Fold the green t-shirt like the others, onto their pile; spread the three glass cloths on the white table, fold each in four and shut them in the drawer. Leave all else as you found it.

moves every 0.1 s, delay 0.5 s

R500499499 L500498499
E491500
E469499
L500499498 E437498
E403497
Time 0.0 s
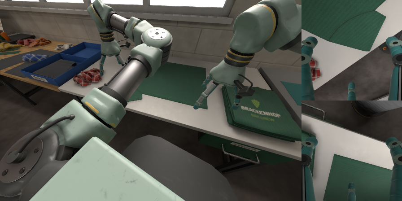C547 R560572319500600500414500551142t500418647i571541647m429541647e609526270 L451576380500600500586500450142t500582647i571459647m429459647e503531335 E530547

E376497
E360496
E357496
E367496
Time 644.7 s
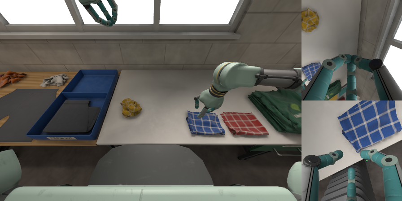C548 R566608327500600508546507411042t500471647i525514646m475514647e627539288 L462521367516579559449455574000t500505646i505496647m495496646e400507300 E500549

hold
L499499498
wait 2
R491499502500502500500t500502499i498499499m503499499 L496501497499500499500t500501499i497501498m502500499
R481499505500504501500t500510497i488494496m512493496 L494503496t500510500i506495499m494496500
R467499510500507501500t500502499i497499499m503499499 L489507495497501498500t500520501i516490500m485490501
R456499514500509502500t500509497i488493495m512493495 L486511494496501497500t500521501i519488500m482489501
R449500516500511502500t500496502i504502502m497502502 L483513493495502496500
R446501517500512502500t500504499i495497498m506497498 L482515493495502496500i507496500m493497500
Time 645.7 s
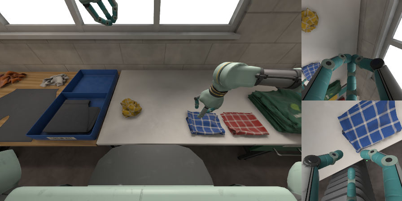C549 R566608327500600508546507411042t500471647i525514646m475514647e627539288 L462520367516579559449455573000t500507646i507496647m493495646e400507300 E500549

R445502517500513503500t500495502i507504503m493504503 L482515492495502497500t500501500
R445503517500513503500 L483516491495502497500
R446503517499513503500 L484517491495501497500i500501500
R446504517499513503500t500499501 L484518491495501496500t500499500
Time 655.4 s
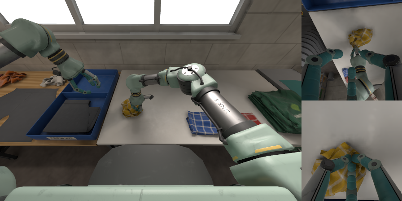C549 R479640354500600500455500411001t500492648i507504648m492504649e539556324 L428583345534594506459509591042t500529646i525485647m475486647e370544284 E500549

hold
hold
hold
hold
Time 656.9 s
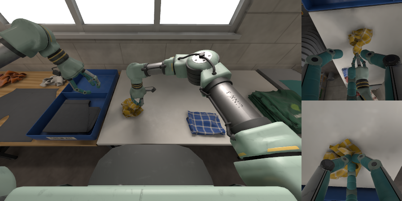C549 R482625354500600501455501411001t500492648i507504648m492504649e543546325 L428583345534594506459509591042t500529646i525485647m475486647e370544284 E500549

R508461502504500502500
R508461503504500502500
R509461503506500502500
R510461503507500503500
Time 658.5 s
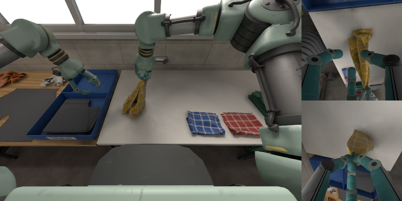C549 R492578360490596526454519413001t500492648i507504648m492504649e562514317 L428583345534594506459509591042t500529646i525485647m475486647e370544284 E500549

R513463502507500502500
R514462502507501501500e510484487
R514462502507501501500e509484487
R514462502507501501500e509485487
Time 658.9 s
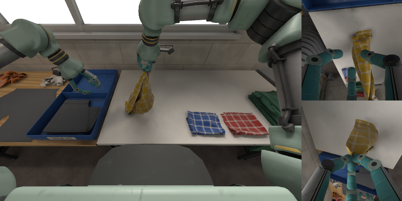C549 R495566361488594533453524415001t500492648i507504648m492504649e567508314 L428583345534594506459509591042t500529646i525485647m475486647e370544284 E500549

R514463501507500501500m536479467e509487489
R515463501507500501500
R515463502507500501500
R516463502507500501500
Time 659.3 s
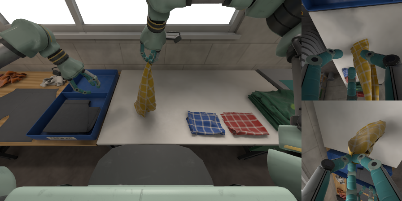C549 R499554363486591540453530417000t500492648i507504648m492504649e571503310 L428583345534594506459509591042t500529646i525485647m475486647e370544284 E500549

R516463502507500501500
R516463501507501501500
R517463501507501501500
R516465501507501501500
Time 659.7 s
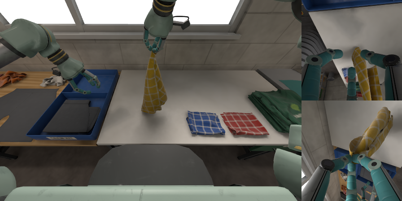C549 R504541364485587548452536420000t500492648i507504648m492504649e576497304 L428583345534594506459509591042t500529646i525485647m475486647e370544284 E500549

R515470501506500501500
R512476501505500500500
R508485500
hold
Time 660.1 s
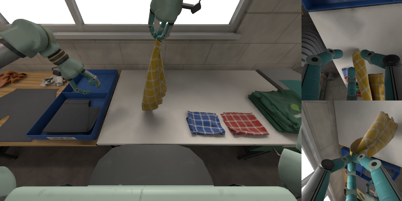C549 R508531365485583554451541423000t500492648i507504648m492504649e578494301 L428583345534594506459509591042t500529646i525485647m475486647e370544284 E500549

R502496499
hold
R502498498
hold
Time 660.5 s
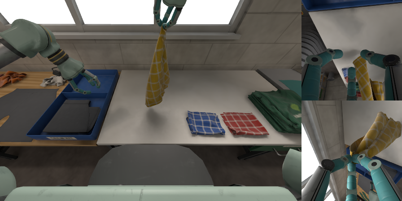C549 R512522366484579559451545426000t500492648i507504648m492504649e581492298 L428583345534594506459509591042t500529646i525485647m475486647e370544284 E500549

hold
hold
R502499498
hold
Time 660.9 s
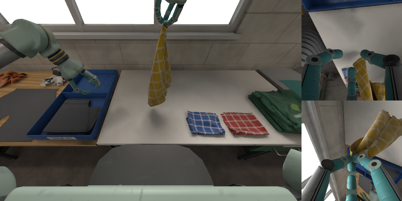C549 R513520366485579559451546426000t500493648i507504648m492504649e582492298 L428583345534594506459509591042t500529646i525485647m475486647e370544284 E500549

hold
hold
hold
hold
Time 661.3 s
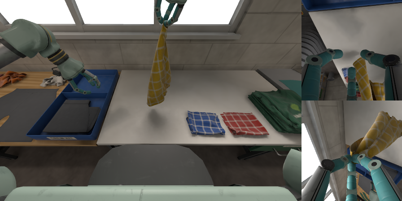C549 R513520366484579559451546426000t500493648i507504648m492504649e582491298 L428583345534594506459509591042t500529646i525485647m475486647e370544284 E500549

hold
hold
hold
hold
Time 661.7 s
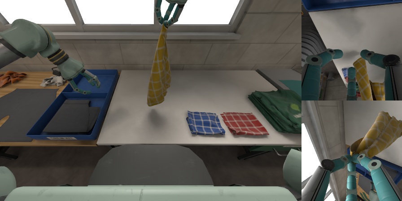C549 R513520366485579559451546426000t500493648i507504648m492504649e582492298 L428583345534594506459509591042t500529646i525485647m475486647e370544284 E500549

hold
hold
hold
hold
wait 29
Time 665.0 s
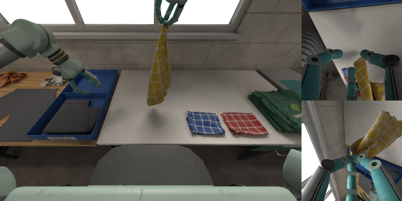C549 R513520366485579559451546426000t500493648i507505648m492504649e582492298 L428583345534594506459509591042t500529646i525485647m475486647e370544284 E500549

hold
hold
hold
hold
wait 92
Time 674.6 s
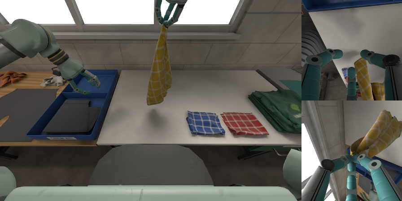C549 R513520366485579559451546426000t500493648i507505648m492504649e582492298 L428583345534594506459509591042t500529646i525485647m475486647e370544284 E500549

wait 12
R502497498500502501500
R503494498500504501500
R505491497500507500500
R506488497501510500500
R506487497501511500500
R507487497500512500500
R507487497500512500500
R507487497500512500500
R507487497500512500500
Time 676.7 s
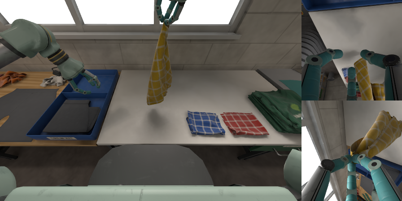C549 R514519366487579560447546428000t500493648i507505648m492504649e581490297 L428583345534594506459509591042t500529646i525485647m475486647e370544284 E500549

R507486497500512500500
R507486497500512500500
R507486497500512500500
R507487497500512500500
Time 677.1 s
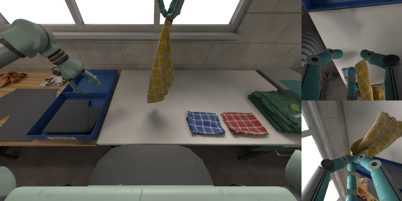C549 R516515366495579561438546436000t500493648i507505648m492504649e578486294 L428583345534594506459509591042t500529646i525485647m475486647e370544284 E500549

R507487497500512500500e482491492
R507487497500512500500
R507486497501512500500
R507486497501512500500
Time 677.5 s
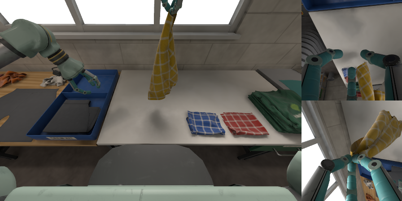C549 R518511365503579561430546445000t500493648i507505648m492504649e574483291 L428583345534594506459509591042t500529646i525485647m475486647e370544284 E500549

R507486497500512500500
R507487497500512500500
R507487497500512500500
R507487497500512500500
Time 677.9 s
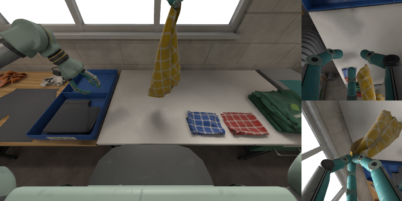C549 R520507365511579560424546454000t500493648i507505648m492504649e569479288 L428583345534594506459509591042t500529646i525485647m475486647e370544284 E500549

R507486498500512500500
R507486498501512500500e481502504
R507486497501512500500e482503506
R507487497501512500500e482504507
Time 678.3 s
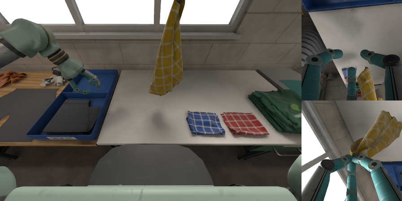C549 R522503364519579558418546465000t500493648i507505648m492505649e563477286 L428583345534594506459509591042t500529646i525485647m475486647e370544284 E500549

R507487497500512500500e480504507
R508487498500512500500e478505507
R508487497500512500500e477506507
R507487497500512500500e476507508
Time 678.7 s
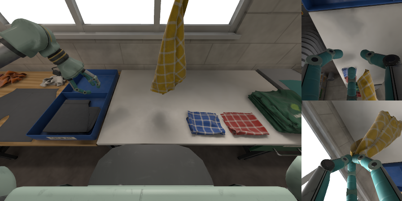C548 R524499364528579555414546478000t500493648i507505648m492505649e556476285 L428583345534594506459509591042t500529646i525485647m475486647e370544284 E500549

R507487497500512500500e475509508
R507487498500512499500e472511509
R507487498500512499500e469513510
R508487498500512499500e466516512
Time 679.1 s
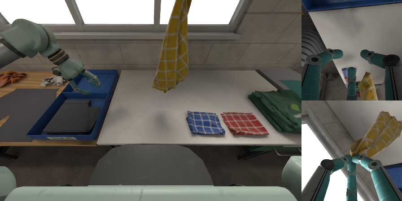C549 R526495363534579551412546488000t500493647i506505648m492504649e552476286 L428583345534594506459509591042t500529646i525485647m475486647e370544284 E500549

R507487497501511500500e463519514
R506488497501510500500e458524515
R505491496501508500500e455527514
R505496496500505500500e464522511
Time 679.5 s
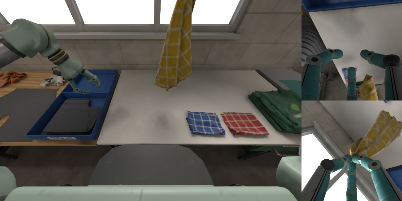C549 R528491363541579546411546500000t500493647i506505648m492504649e545478288 L428583345534594506459509591042t500529646i525485647m475486647e370544284 E500549

hold
hold
hold
hold
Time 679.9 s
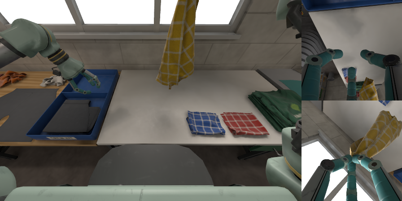C549 R530486363546579541412546512000t500493647i506505648m492504649e531485292 L428583345534594506459509591042t500529646i525485647m475486647e370544284 E500549

hold
hold
hold
hold
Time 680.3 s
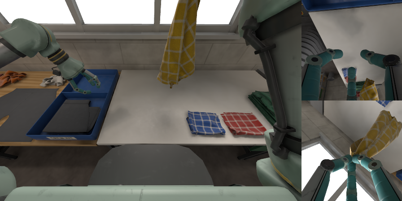C549 R530486363547579539412546513000t500493647i506505648m492504649e527488293 L428583345534594506459509591042t500529646i525485647m475486647e370544284 E500549

hold
hold
hold
hold
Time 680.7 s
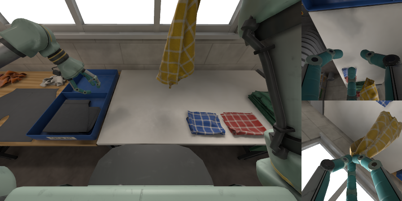C549 R530486363547579539412546513000t500493647i506505648m492504649e526488293 L428583345534594506459509591042t500529646i525485647m475486647e370544284 E500549

hold
hold
hold
hold
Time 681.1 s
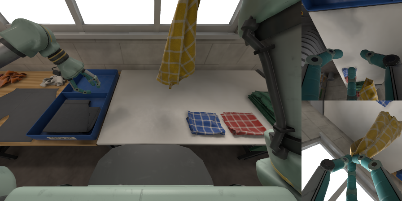C549 R530486363547579539412546513000t500493647i506505648m492504649e526488293 L428583345534594506459509591042t500529646i525485647m475486647e370544284 E500549

hold
hold
hold
hold
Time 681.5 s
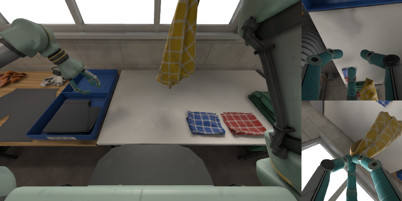C549 R530486363547579539412546513000t500493647i506505648m492504649e526488293 L428583345534594506459509591042t500529646i525485647m475486647e370544284 E500549

hold
hold
hold
hold
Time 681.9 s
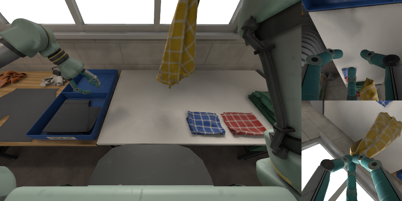C549 R530486363547579539412546513000t500493647i506505648m492504649e526488293 L428583345534594506459509591042t500529646i525485647m475486647e370544284 E500549

hold
hold
hold
hold
